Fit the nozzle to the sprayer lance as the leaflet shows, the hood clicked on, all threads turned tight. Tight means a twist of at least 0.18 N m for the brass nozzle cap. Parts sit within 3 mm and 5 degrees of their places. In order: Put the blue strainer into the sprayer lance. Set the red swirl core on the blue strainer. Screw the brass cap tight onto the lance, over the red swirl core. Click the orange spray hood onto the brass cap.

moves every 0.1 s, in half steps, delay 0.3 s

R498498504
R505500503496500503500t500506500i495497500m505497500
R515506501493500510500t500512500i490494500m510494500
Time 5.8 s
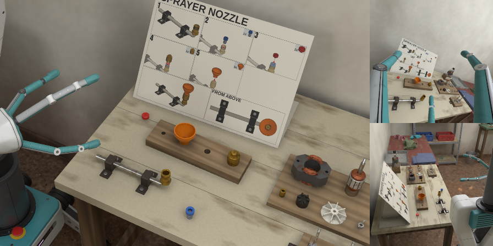C546 R458700454577508564564497423175t500404700i583548700m417548700e358771405

R530514498483500518500t500512500i490494500m510494500
R548524494477500526500t500511500i491495500m509495500
R566534492471500532500t500511500i490495500m510495500
R578544489470500536500t500511500i491495500m509495500
R586550487469502538500t500511500i491495500m509495500
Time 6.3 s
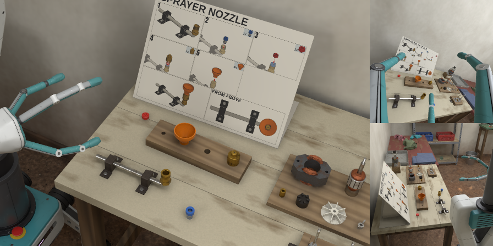C546 R459701454576511564564497424160t500414700i575543700m425543700e359768401

R589556486468502539500t500511500i491494500m509494500
R589558486466502539500t500511500i491494500m509494500e606418454
R589558486466502539500t500511500i490494500m510494500e614430472
R590560489466502539500t500511500i490495500m510495500
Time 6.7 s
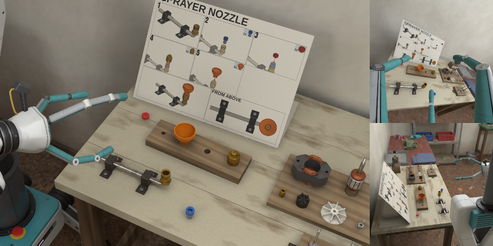C546 R469708453572532561565497424133t500428700i563537700m437537700e370753386

R589560490466500539500t500511500i490495500m510495500
R587562490466500539500t500512500i490494500m510494500
R586564491466500539500t500512500i490494500m510494500
R583568492466502539500t500512500i490494500m510494500
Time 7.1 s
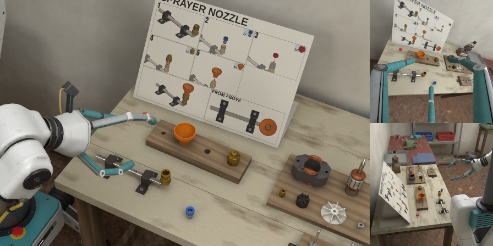C546 R484720449561560552566498424100t500445700i550528700m450528700e388741380

R582572494467502537500t500512500i489494500m511494500
R580574495467500537500t500512500i489494500m511494500e597448535
R577578496467500537500t500506500i489494500m511494500e590442534
R571582495467500537500t500506500i495497500m505497500e586434534
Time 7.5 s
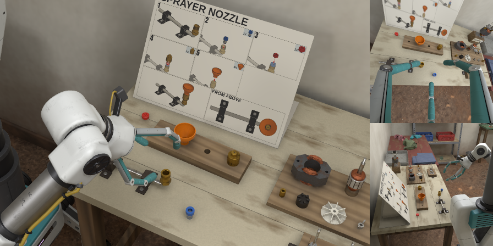C546 R497732446546579540566499425071t500460700i537521700m463521700e407732382

R565588496467502537500t500501500e584434538
R554584497467502537500t500512497i488493496m512493496e581434543
R540574501467502537500t500502499i498499499m502499499e579438551
R528558503469500533500t500508498i490494497m510494497e570444551
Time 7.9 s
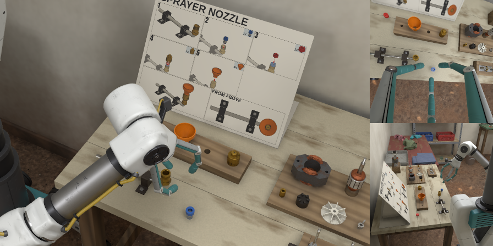C546 R508746444528593525567500425044t500472700i524514700m476514700e422723388

R516544504474500527500t500495502i505503502m495503502e557454546
R508530502481500519500e538464531
R502518501e519474515
R499510502e507484504
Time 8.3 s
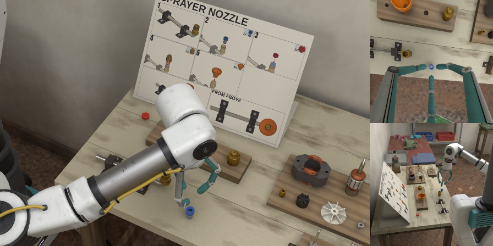C546 R515759443508599508566500425030t500478698i518511698m482511698e435713395

R499504502
hold
hold
hold
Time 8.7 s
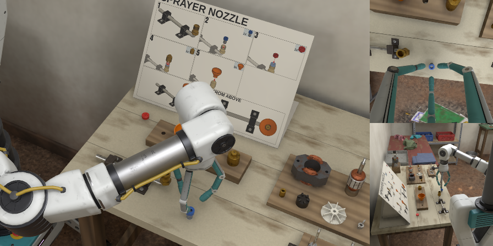C546 R515763442500600500566500425038t500475700i522513699m478513699e439708399

hold
hold
R497496505
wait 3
R498500504
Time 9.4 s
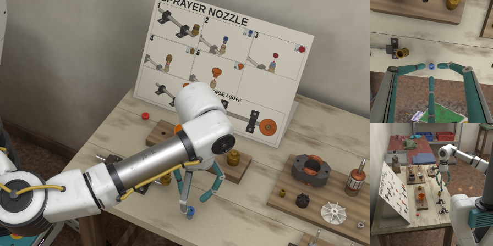C546 R515763442500600500566500425039t500475700i522513699m478513699e439708399

R499510502
R500522500
R498532499
R498538499t500503500i498498500m502499500
R498534499t500504499i496498499m504498499
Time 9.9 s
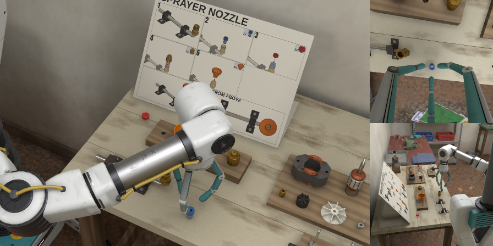C546 R515764443500600500566500425039t500475700i522513699m478513699e439708399

R500528500t500508498i491495498m509495498
R499518502t500505500i497498500m503498500
R499512502500502500500t500503501i498498501m502498501
Rt500503501i498499501m502499501
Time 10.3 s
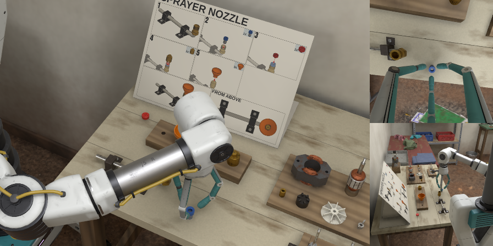C546 R515770442500600500566500425032t500478699i519511699m481512699e438711399

Rt500505500m503498500
Rt500506500i496498500m504498500
Rt500505500i496498500m504498500
Rt500502499i499499499m501499499
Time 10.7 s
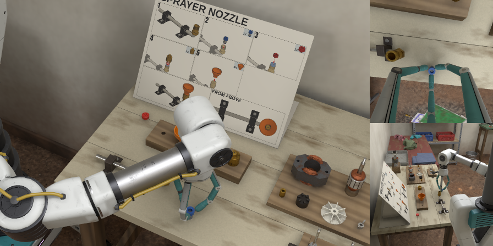C546 R515772442500600500566500425021t500484700i515508699m485509699e438712399

Rt500505497i494496497m506496497
R499496502t500509496i488493495m511493495
R499490502t500511496i486492495m514492495
R498482504t500510497
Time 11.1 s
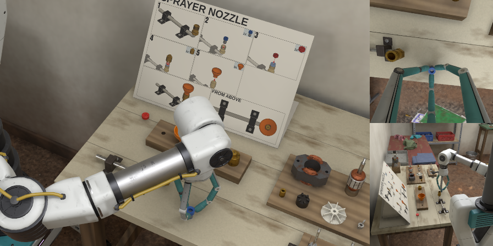C546 R515772442500600500566500425017t500487700i514508700m486508700e438712399

R498466504
R498450504500498500500
R497426505500492500500
R492406511500482500500e507436495
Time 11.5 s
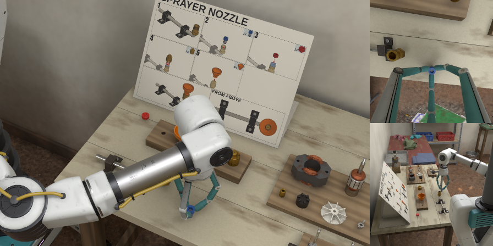C546 R515771442500600500566500425015t500488699i513508699m487508699e438712399

R479392527500470500500e506414492
R465392545500460500500e501400489
R450414564500454500500e501414494
R440444575501452503500e501444498
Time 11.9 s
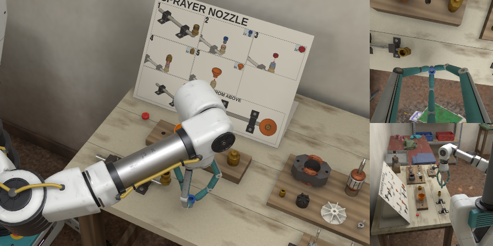C546 R514760443500600500570500428015t500488699i513508699m487508699e439707398

R441472573501450503500
R448488563501450503500
R460496549501456503500
R471500537500464500500
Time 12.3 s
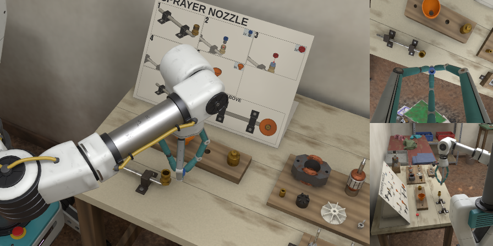C546 R507747452500600500585500447015t500488699i513508699m487508699e439693397

R483504523
R491506513500488500500m512491495
hold
R498504504
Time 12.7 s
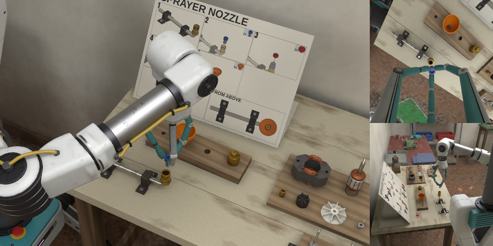C546 R502747459499600500594500466015t500488699i513508699m487508699e440692398

R498502504
hold
hold
hold
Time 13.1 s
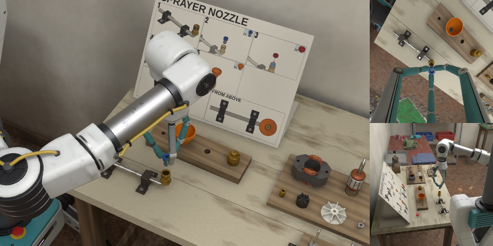C546 R501748460499600500596501471015t500488699i512508699m487507699e440692398

R498506504
R498514504
R495522504499500497500
R496524503m513493495
R496526503
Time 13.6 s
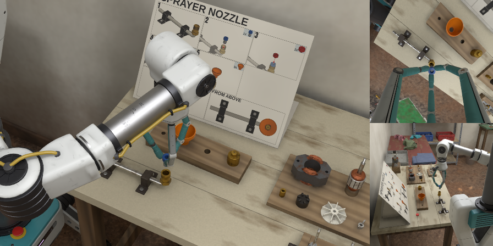C546 R500748460499600500596501471015t500488699i512508699m487507699e440693398

R498526504
R498526504
R498526504
R498526504
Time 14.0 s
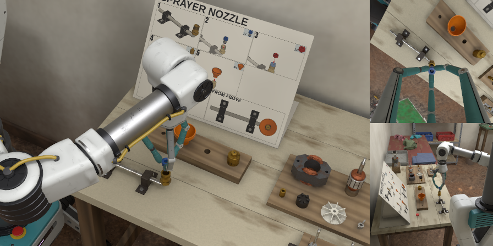C546 R500753460501600500596499471015t500488699i512508699m487508699e439695397

R499524502
R499520502
R499516502
R498510504
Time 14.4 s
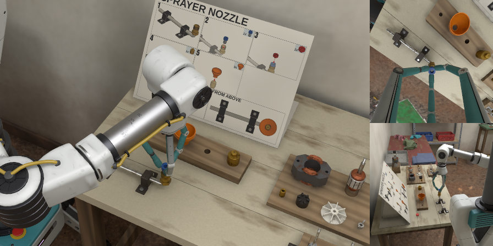C546 R500757460501600500596499471015t500488699i512508699m487508699e439697397

R498506504
hold
hold
hold
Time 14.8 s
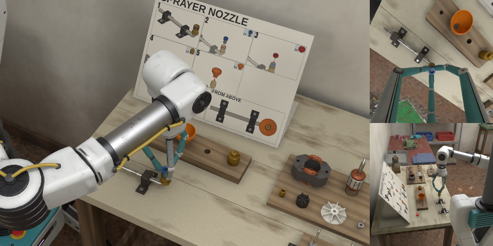C546 R500759460501600500596499471015t500488699i513508699m487508699e439698397

Rt500507498i490495496m510494496
Rt500502499i497498499m503498499
R501498503500502500500t500499500i501500500m499500500
R501496503t500499500i501500500m499501500
R501492503t500498500i502501500m499501500
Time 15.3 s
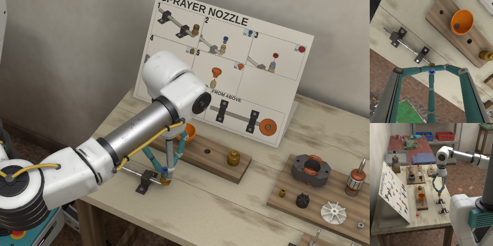C546 R500760460501600500596499471015t500488699i512508699m487508699e439699397

R498486504t500498500i502501500m498501500
R498476504t500493500i505503500m495502500
R496466507t500490500i507504500m493504500
R494462524
